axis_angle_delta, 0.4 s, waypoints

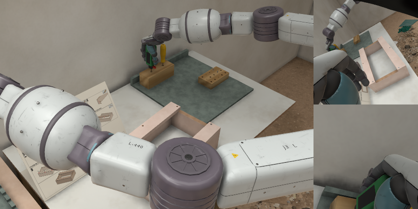R 993 -340 157, 1 -3 -100, 83 -55 2, 38, tips 4 27 151, 34 81 154, 11 90 155. L 749 474 406, 0 0 -100, 8 100 0, 51, tips 21 -22 153, 30 -93 155, 6 -93 155. Base. Camera 189 902 1078, 40 -66 -63, -85 -52 0

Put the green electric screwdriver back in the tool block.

right position: 0.0 0.0 0.4; rotation: 0.56 -0.05 -0.83 0.1; gripper: 6.0; thumb: 1.5 -1.0 0.2; index: 0.0 1.7 0.0; middle: -0.2 1.2 -0.1
left position: 0.0 0.0 0.1; gripper: 5.1; thumb: 0.0 0.0 0.0; index: 0.0 0.0 0.0; middle: -0.1 0.0 0.0
base: 0.1 0.0 0.0
